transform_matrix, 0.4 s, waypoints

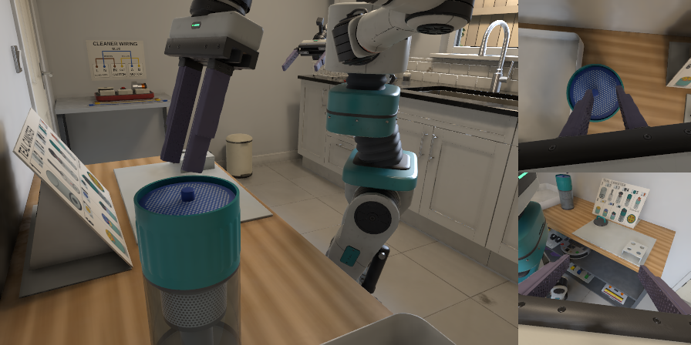R 314 -262 336, 19 85 -48, 97 -24 -4, 128. L 172 773 295, 14 32 -94, 89 -46 -2, 43. Camera -69 1130 429, 34 -87 -34, -93 -37 1
right matrix: 0.154 0.969 0.192 0.314 0.460 -0.242 0.854 -0.262 0.874 -0.043 -0.483 0.336; gripper: 0.128
left matrix: 0.436 0.889 0.144 0.172 0.830 -0.458 0.317 0.773 0.347 -0.018 -0.938 0.295; gripper: 0.043

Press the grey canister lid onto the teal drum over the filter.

right matrix: 0.154 0.969 0.191 0.314 0.460 -0.241 0.854 -0.261 0.874 -0.044 -0.483 0.336
left matrix: 0.759 0.609 0.229 0.243 0.540 -0.786 0.300 0.688 0.363 -0.104 -0.926 0.290; gripper: 0.044
